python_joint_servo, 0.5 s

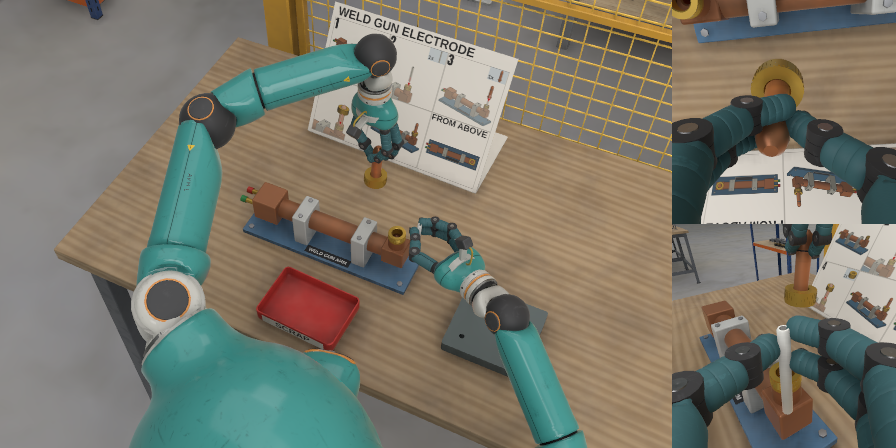R joints 55 35 -36 110 78 -31 71, 489 91 199, 28 95 -11, 96 -29 0, 3, tips 0 -10 145, 12 9 146, -12 10 146. L joints 109 62 -77 73 -76 99 132, 562 259 230, -1 0 -100, -10 100 0, 2, tips 0 9 144, 12 -2 143, -12 -19 148. Torso joints 462. Base. Camera -257 -397 1356, 45 42 -79, 65 -76 -3
right.servo_j([0.952, 0.619, -0.634, 1.916, 1.368, -0.548, 1.231])
right.gripper.move(0.003)
right.move_thumb(0.000, -0.010, 0.145)
right.move_index(0.012, 0.009, 0.146)
right.move_middle(-0.012, 0.010, 0.146)
left.servo_j([1.903, 1.087, -1.337, 1.279, -1.335, 1.724, 2.296])
left.gripper.move(0.002)
left.move_thumb(0.000, 0.009, 0.144)
left.move_index(0.012, -0.002, 0.143)
left.move_middle(-0.012, -0.019, 0.148)
torso.move(0.462)
base.move(0.000, 0.000, 0.000)

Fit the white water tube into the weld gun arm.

right.servo_j([1.030, 0.472, -0.689, 1.787, 1.236, -0.537, 1.292])
right.gripper.move(0.000)
right.move_thumb(0.000, 0.002, 0.139)
right.move_index(0.012, 0.001, 0.142)
right.move_middle(-0.012, 0.001, 0.142)
left.servo_j([1.904, 1.088, -1.336, 1.279, -1.334, 1.725, 2.297])
left.gripper.move(0.000)
left.move_thumb(0.000, -0.005, 0.137)
left.move_index(0.012, -0.008, 0.146)
left.move_middle(-0.012, 0.009, 0.134)
